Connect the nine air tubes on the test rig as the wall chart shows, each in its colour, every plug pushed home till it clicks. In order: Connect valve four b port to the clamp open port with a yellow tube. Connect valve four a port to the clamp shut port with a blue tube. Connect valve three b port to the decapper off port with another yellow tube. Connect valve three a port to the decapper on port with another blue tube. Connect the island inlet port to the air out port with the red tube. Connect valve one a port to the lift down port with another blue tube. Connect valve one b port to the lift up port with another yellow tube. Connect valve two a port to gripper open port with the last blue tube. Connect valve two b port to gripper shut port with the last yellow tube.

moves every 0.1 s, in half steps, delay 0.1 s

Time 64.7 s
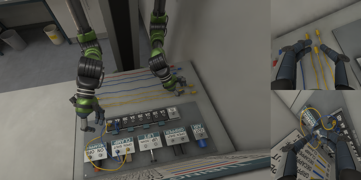C561 R447633285500592461532537587021t500481645i512518646m488519647e427630393 L555665342574567508483531406021t500520645i512482646m488481646e524636439

R416500597550456587500
R417500596551452586500
R419500595551448581500
R421510589550448575500
R426524584547450567500
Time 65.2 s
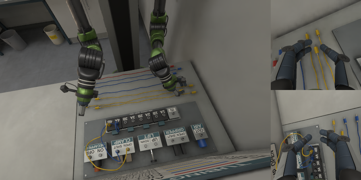C561 R429633304454588485486510599021t500481645i512518646m488519647e426632397 L555665342574567508483531406021t500520645i512482646m488481646e524636439

R435548574542454559500
R444572566536458548500
R456594552529468536500
R469608537522476524500
R481612523513486513500
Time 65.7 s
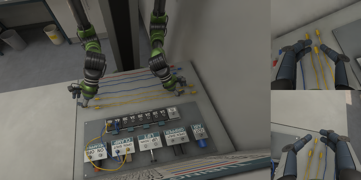C561 R417645318429570488461475589021t500481645i512518646m488519647e420635412 L555665342574567508483531406021t500520645i512482646m488481646e524636439

R491608512
R497588507
R499566503
R501538502
hold
